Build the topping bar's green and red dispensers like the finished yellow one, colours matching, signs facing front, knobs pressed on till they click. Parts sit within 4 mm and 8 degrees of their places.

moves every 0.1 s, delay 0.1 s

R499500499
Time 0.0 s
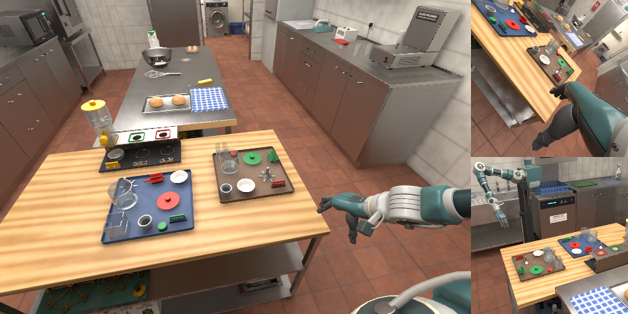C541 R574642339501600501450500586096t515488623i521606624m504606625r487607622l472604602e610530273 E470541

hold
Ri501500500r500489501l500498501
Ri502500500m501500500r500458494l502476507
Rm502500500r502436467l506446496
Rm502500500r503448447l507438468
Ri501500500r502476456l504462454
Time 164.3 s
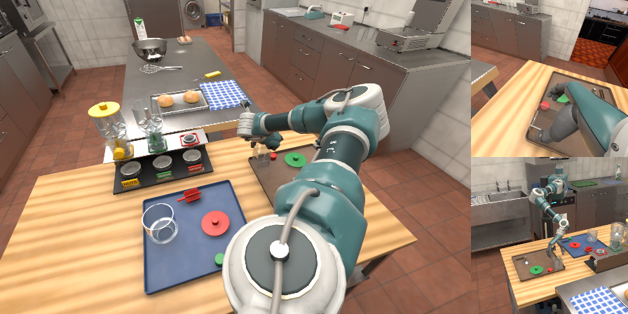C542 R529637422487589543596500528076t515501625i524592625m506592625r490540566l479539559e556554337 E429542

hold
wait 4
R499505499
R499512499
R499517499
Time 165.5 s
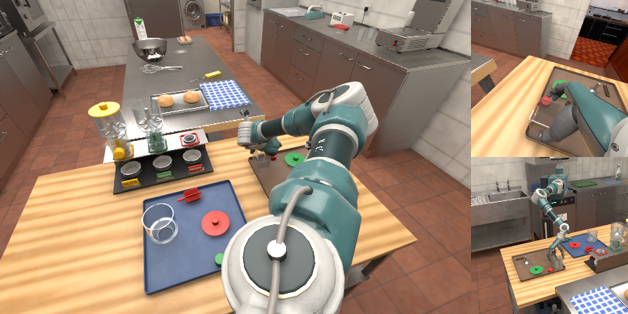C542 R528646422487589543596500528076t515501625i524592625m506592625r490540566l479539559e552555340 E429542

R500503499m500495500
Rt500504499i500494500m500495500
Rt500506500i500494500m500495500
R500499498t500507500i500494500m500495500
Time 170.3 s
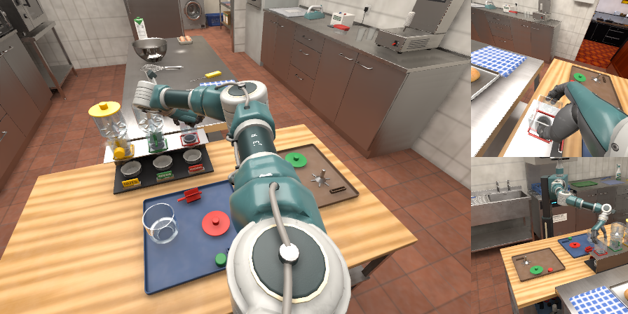C542 R455614426486589544595500531055t516511624i524580625m507580625r490543556l478542551e506558350 E429542

R500504498
R501505498
R501505498
R501504498
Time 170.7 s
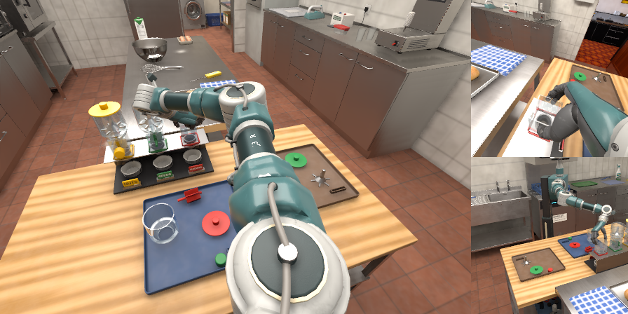C542 R455616426486589544595500531055t516511624i524580625m507580625r490543556l478542551e505559350 E429542

R501504498
hold
hold
hold
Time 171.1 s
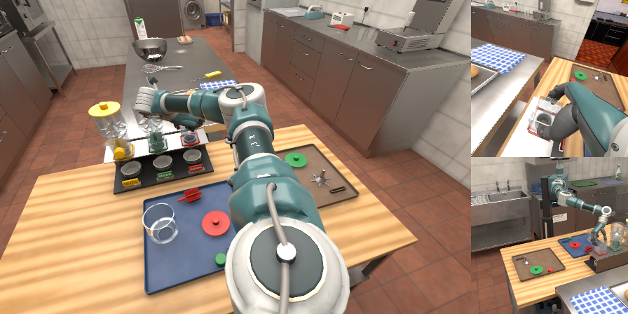C542 R455618426486589544595500531055t516511624i524580625m507580625r490543556l478542551e505559350 E429542

R500500499t501512499i499494499m500494499
Rt499500500i500499500m500499500
R501500498t500499500i500501500m500501500
Rt500499500i500502500m500502500
Rt500499500i500503500m500503500
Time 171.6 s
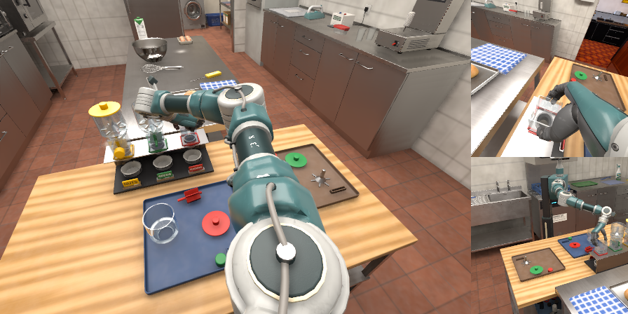C542 R455618426486589544595500531058t515508624i524581625m507581625r490543556l478542551e505559350 E429542

R501497498t500498500i500503500m500503500
R500490498t500494500i500507500m500507500r500500503l501498503
R501482497499499500500t500498500i500503500m500503500r500499504l500499503
R502477491499499499500t500494500i500507500m499507500r500498507l500499503
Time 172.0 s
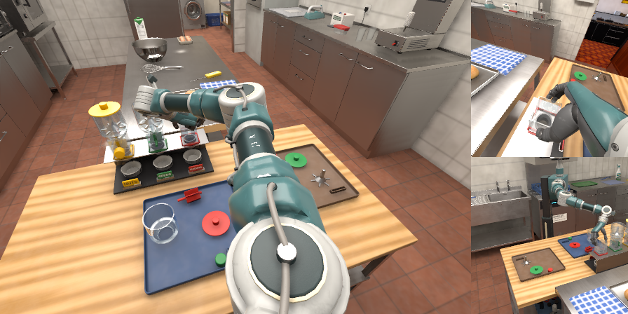C542 R455616426486589544595500531067t515505624i524587625m507587626r490542557l478541552e505559350 E429542

R505477481498499499500t500491500i500510500m499510500r500500504l501498505
R507484467496498498500t500486499i500513500m500515500r500500504
R509494457493497496500t500487499i500514499m500514500r500500502l500500503
R508510454491496495500r500500502l500500502
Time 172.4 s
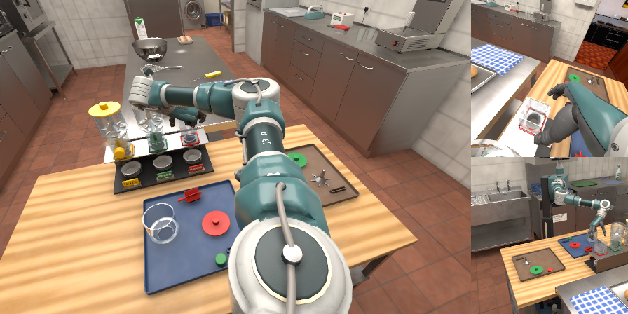C542 R457608416487591540594499534091t515493624i524600626m506600626r490541563l479539557e511557351 E429542

R506525456490496495500r500500502l500500502
R505537461489496495500
R504542465489496495500r500499501
R503542466490497496500r500499501
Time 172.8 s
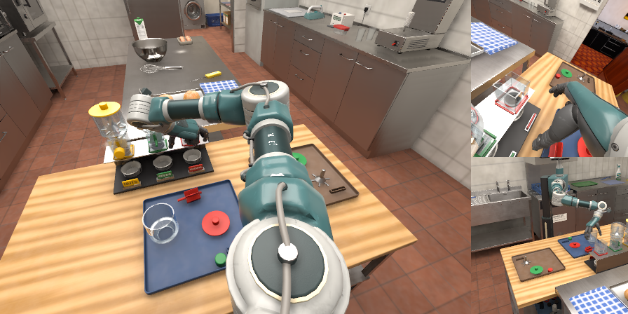C542 R459620399492596526592497539096t515488623i524606624m506606626r490541565l478539559e516558351 E429542

R502540466490497497500
R501536466491498497500
R500532468492498497500
R500527471493498498500e491504500
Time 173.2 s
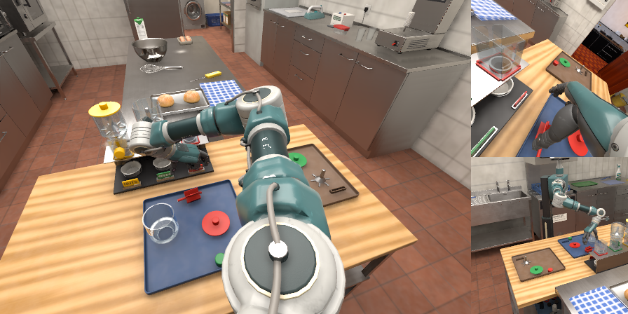C542 R459636385496599513590498543096t515488623i524606624m506606626r490540566l478539559e514561351 E429542

R500523475493499498500
R500519481494500498500
R500517488496500499500
R500510494
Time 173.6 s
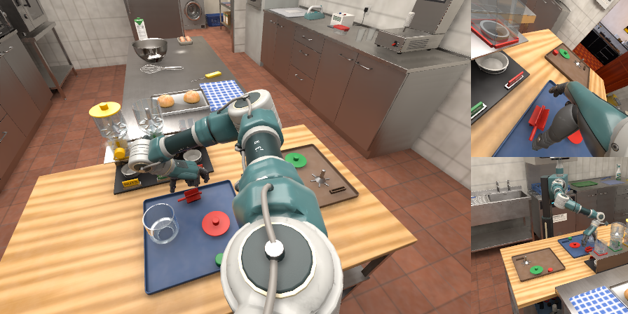C542 R459646376499600504590499544096t515488623i524606624m506606626r490540566l478539559e511563351 E429542

hold
hold
hold
hold
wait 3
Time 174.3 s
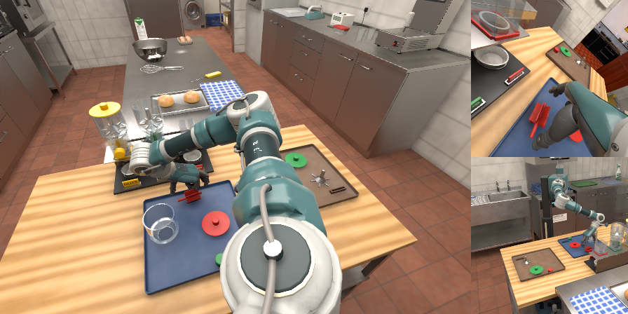C542 R459648375498600503589500545096t515488623i524606624m506606626r490540566l478539559e510564351 E429542

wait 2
Ri498500500m499492500
Ri495500500m498465493
Ri493500500m499444470
Ri493500500m501450453
Rm502474458
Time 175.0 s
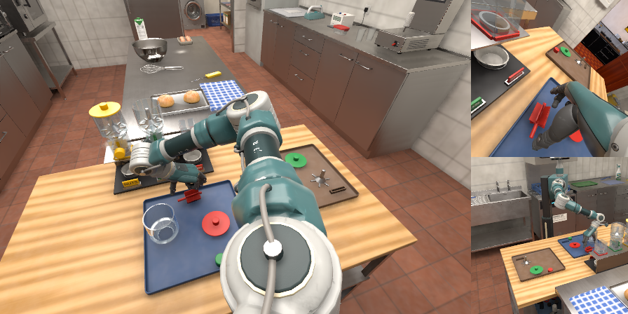C542 R459648375498600503589500545079t515488623i518606624m505558608r490540566l478539559e510564351 E429542

Rm501493477
Rm500499492
hold
Rm500500499
R500500499
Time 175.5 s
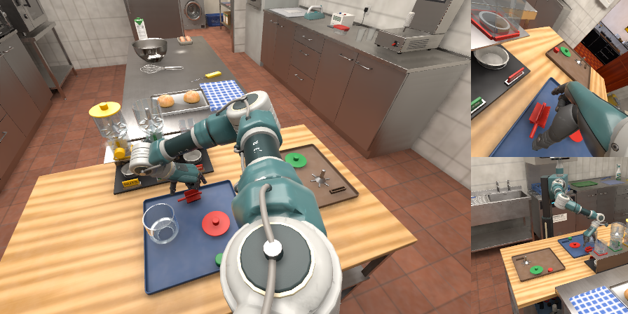C542 R459648375498600503589500545072t515488623i515606623m506544574r490540566l478539559e510564351 E429542

R500505498
R500511496500501500500
R500516495500502500500
R499517496
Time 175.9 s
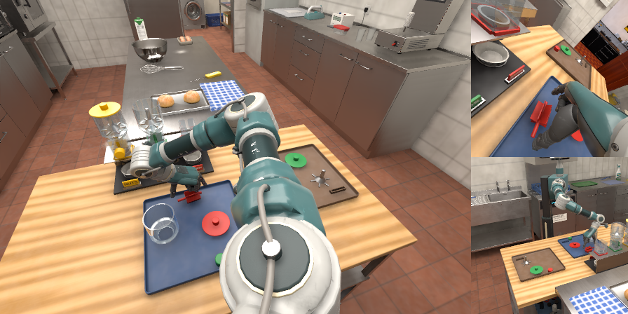C542 R459651375498600503590500544072t515488623i515606623m506544574r490540566l478539559e509565350 E429542

R500516497
R501513498t500507502i500492502
R501508499t500510502i500489502
R500503499t500509501
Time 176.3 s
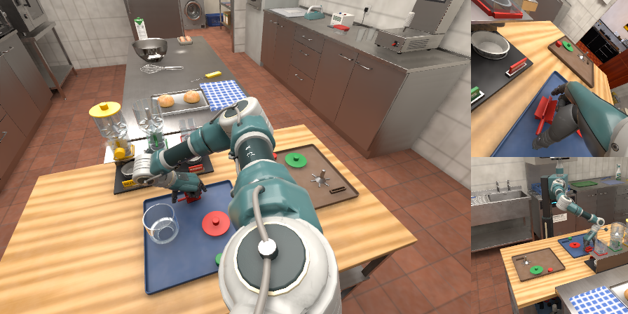C542 R459658374499600503590500543067t515491624i515602625m506544574r490540566l478539559e506568350 E429542

Ri500494500
R501500498t500502501i500496501
Rt500507502i500492502m500500498r500500498l501500499
Rt500513502i500488502m500500497r500500497l501500497
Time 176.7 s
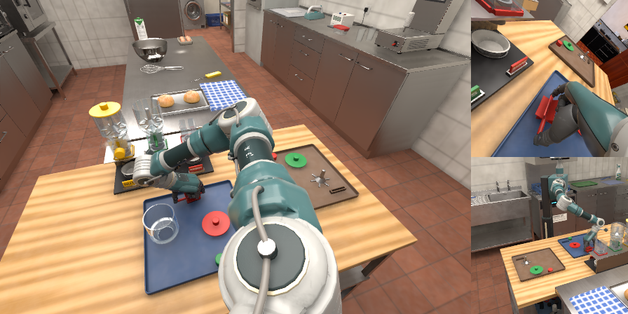C542 R459659374498600503590500543061t515494624i515597625m506544574r490540566l478539559e506568350 E429542

R501500499t500513502m500500497
Rm500500497r500500497l501500497
Rm500500497r500500497l501500498
Rm500500497l500500498
Rm500500497r500500497l500500498
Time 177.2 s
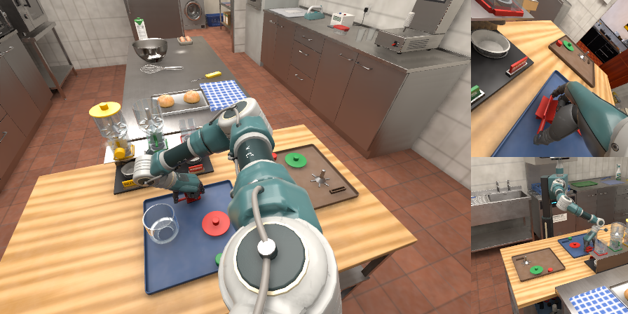C542 R459659374498600503590500543060t515495625i515596626m506544570r490540562l479539556e506568350 E429542

hold
R501499499m500500497r500501497l500501498
R501492499
R501482499m500500497r500501498l500501498
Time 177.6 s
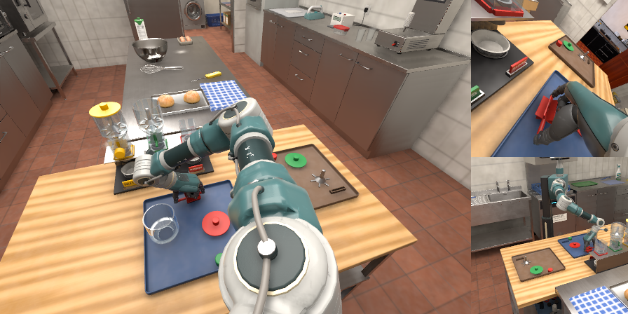C542 R459658374498600503590500543060t515495625i515595626m506544566r490540558l479540553e506568350 E429542

R500471501500494500500
R501465503500487500500
R502462507500483500500m500501499r499501499l500501499
R502461509500481501500
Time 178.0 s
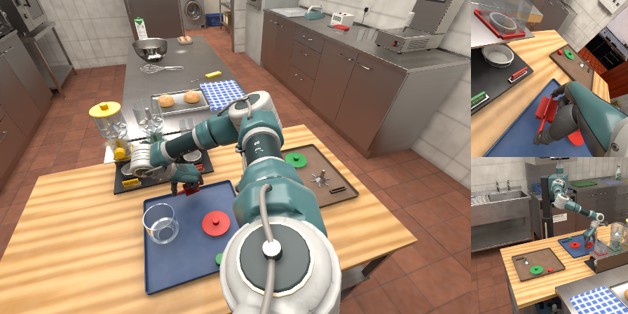C542 R459646375498600503584500554060t515495625i515596626m506544564r490541557l478541552e511564350 E429542

R502461511500480501500
R503461513500480500500r500502499
R503462514500480500500
R502461514500481500500
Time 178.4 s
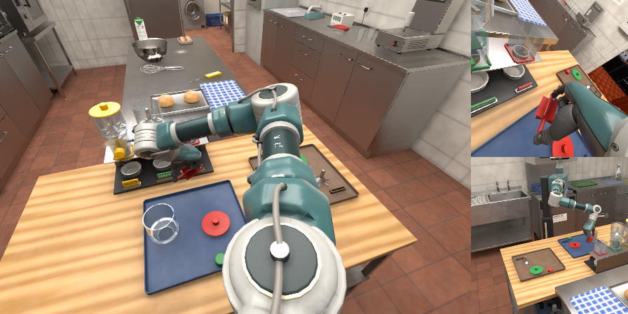C542 R460630381497600502566501575060t515495625i515596626m506545563r490543556l478542551e522559350 E429542

R502461515500481500500
R501461516500480501500
R501462518500480501500
R500463520500480500500
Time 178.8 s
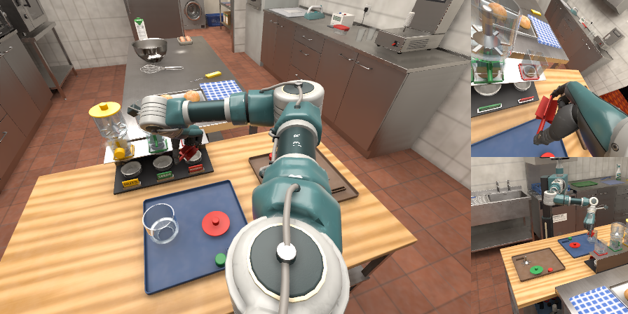C542 R460614388496600500542502591060t515495625i515596626m506545563r490543556l478542551e532557348 E429542

R498465524500480500500
R497468528500480500500
R495474532500480501500
R494480536500481501500
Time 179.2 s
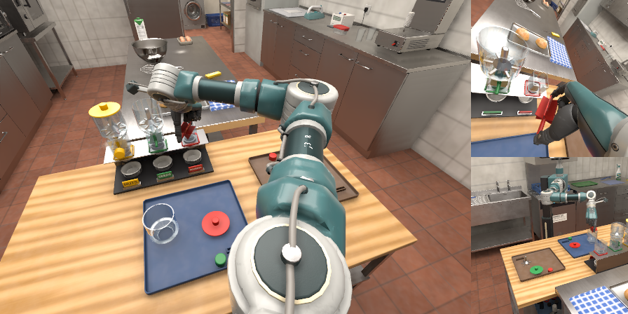C542 R459601399497600498514503599060t515495625i515596626m506545563r490543556l478542551e536556347 E429542

R493490539501481500500
R493500540501481500500
R494510536501482500500
R495515530501484501500
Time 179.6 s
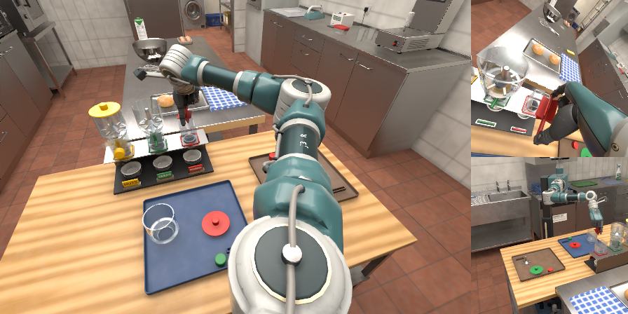C542 R456598415497600496487503599060t515495625i515596626m506545563r490543556l478542551e533555348 E429542

R497518522501487501500
R499517514500489501500
R500511506
R501504501501498500500
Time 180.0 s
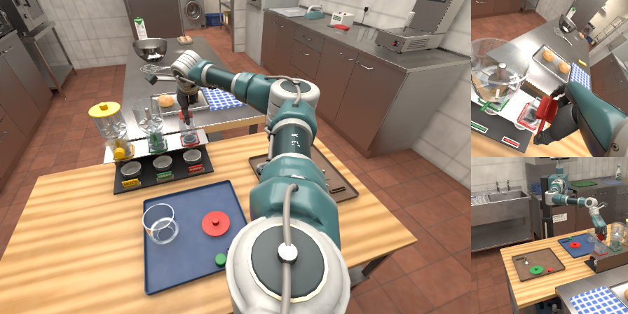C542 R455605424497600496469503595060t515495625i515596626m506545563r490543556l478542551e529556349 E429542

R500500498
hold
hold
hold
hold
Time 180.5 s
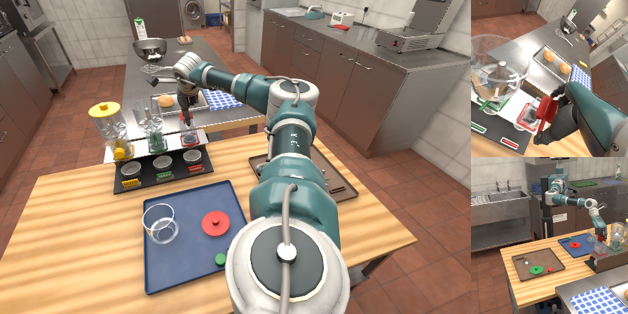C542 R455606425498600497469502595060t515495625i515596626m506545563r490543556l478542551e528556349 E429542

R500500497
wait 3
R501500498
R500501499500499500500
R500503500
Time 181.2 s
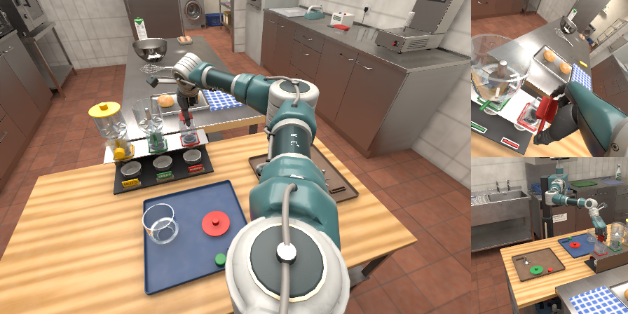C542 R455606424498600497469502595060t515495625i515596626m506545563r490543556l478542551e529556349 E429542

R500504499t499512502
R501505498
R501505498
R502505499
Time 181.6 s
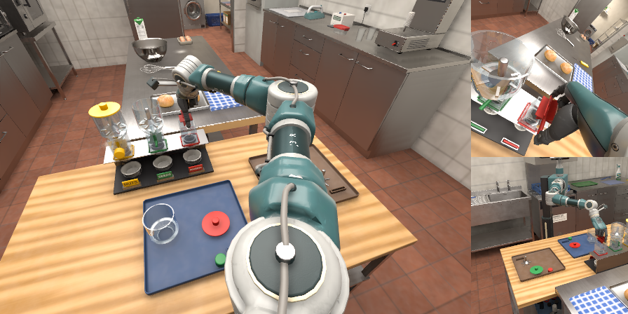C542 R455608425498600496468503595060t515495625i515596626m506545563r490543556l478542551e528556349 E429542

R501504499
R501504498
R500505498
R501505498
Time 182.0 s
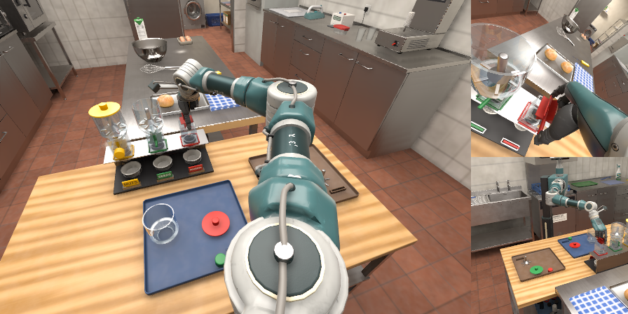C542 R455611425498600497468503595060t514495625i515596626m506545563r490543556l478542551e528557349 E429542

R501505498
R501505498
R501504498
R501504498
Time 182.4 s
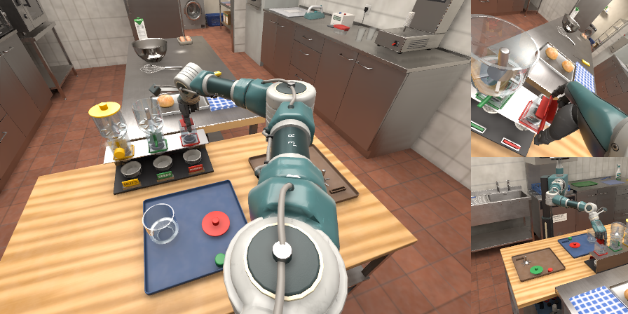C542 R455613425498600497468503595060t514495625i515596626m506545563r490543556l478542551e528557349 E429542

R501504498
R500505499
R500505499
R501505498t501512502
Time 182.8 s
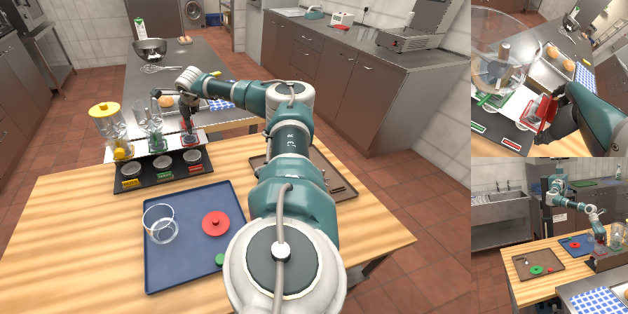C542 R455615425498600497468503595060t514495625i515596626m506545563r490543556l478542551e528557349 E429542

R501504498
R501504498
R501504498
R501505498
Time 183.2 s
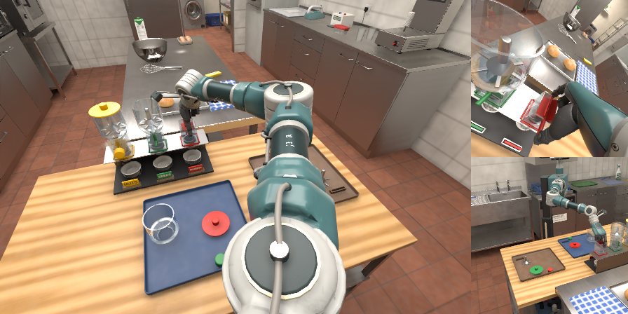C542 R455618425498600497468503595060t515495625i515596626m506545563r490543556l478542551e527558349 E429542

R501505498
R501505498
R501505498
R500503498
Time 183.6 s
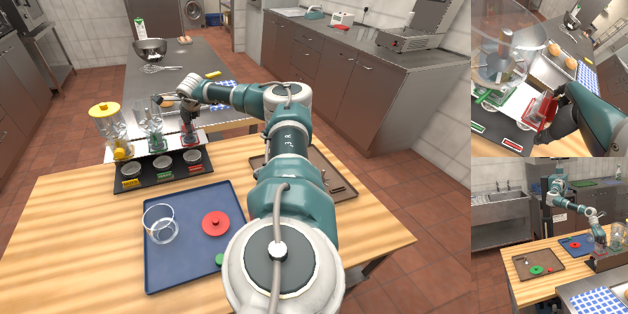C542 R455620425498600497468503595060t515495625i515596626m506545563r490543556l478542551e527558349 E429542

R500501498
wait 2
R501498498t500507501i500494501
Rt500501500i500499500
Rt500499500i500501500
Rt500498500i500501500
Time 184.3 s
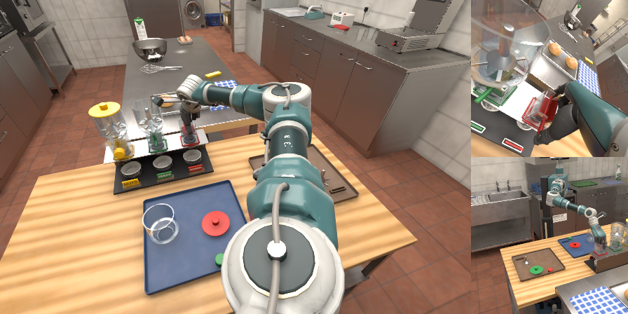C542 R455621425498600497468503595061t515495625i515596626m506545563r490543556l478542551e527558349 E429542

R500498498t500498500i500502500
R500496499t500498499i500502500
R501489499t500497499i500506499m500499504r500499502l500499501
R501480498t500499500i500504499m500500506r500498506l501498506
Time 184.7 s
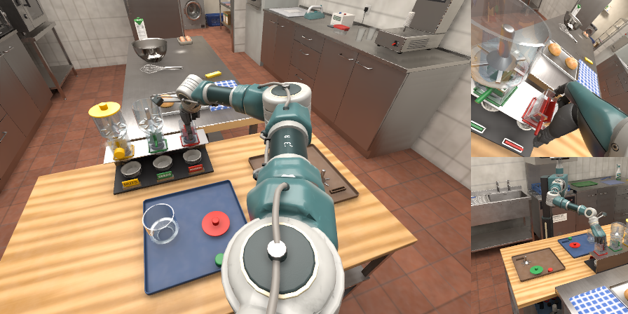C542 R455621425498600497468503595065t515492624i515599625m506545563r490543556l478542551e527558349 E429542

R501470497t500497499i500505498m500500506r500498504l500499504
R500464493500502500500m500500506r500497504l500499503
R499466478500505500500m500499505r500498504l500500502
R497472460499508501500m500499504
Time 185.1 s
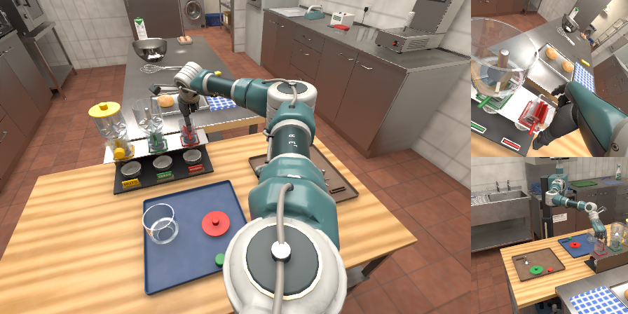C542 R455610424497600497469502595071t515489623i515604624m506544570r490541561l478540555e529557349 E429542

R496483448499510501500
R494494443499510500500r500500502l501500502
R492505443499510499500r500501502
R491513444499511499500
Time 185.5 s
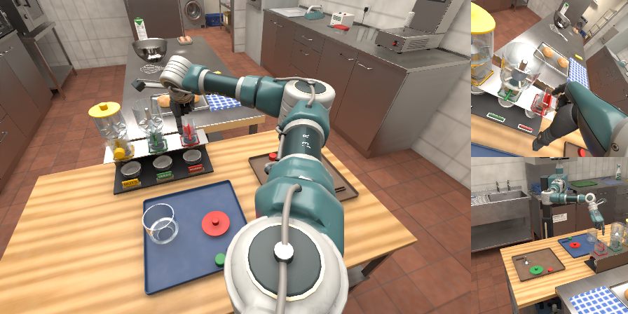C542 R453602406496600497481502598072t515488623i515605623m506543574r490539564l478540557e535555347 E429542

R492518444499511499500l500500501
R492520444499510499500
R493521444500510499500
R494521444500510499500
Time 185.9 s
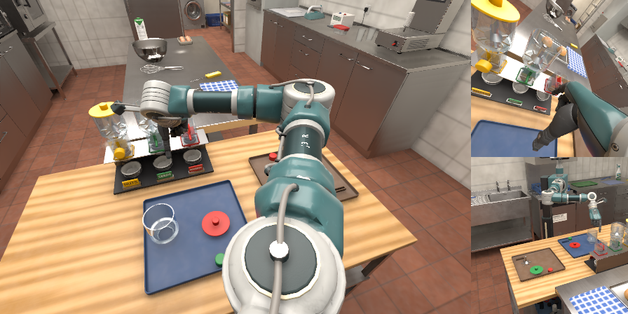C542 R449609383496600497497502600072t515488623i515605623m506543574r490540566l479540559e535556347 E429542

R495520445500510498500
R496519446500510497500
R497518448500509497500
R498518452500508498500e472505504
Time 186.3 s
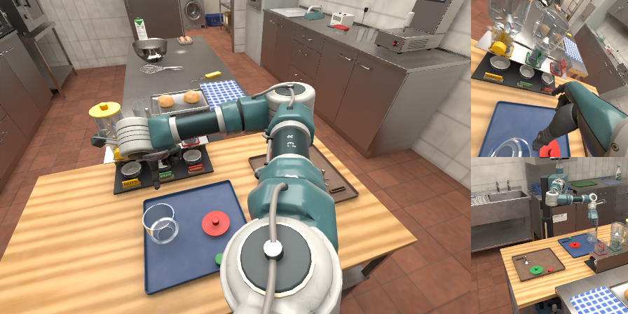C542 R447617361498600499511501599072t515488623i515605623m506543574r490540566l478540559e527558350 E429542

R499517459500506498500e474503503
R499515466500504499500
R500515473500502499500
R500514480
